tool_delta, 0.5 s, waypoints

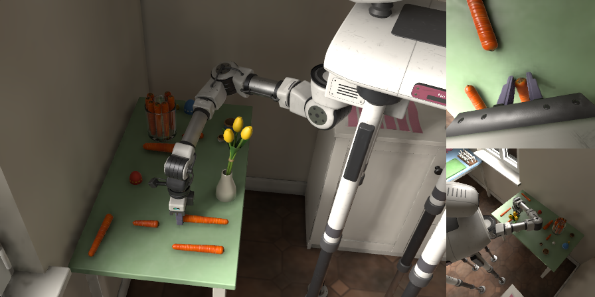R -107 1145 946, 0 100 0, 7 0 100, 25. Base. Camera 1161, 2 67 75, 100 -3 0

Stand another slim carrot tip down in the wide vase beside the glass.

R473499417499490500499
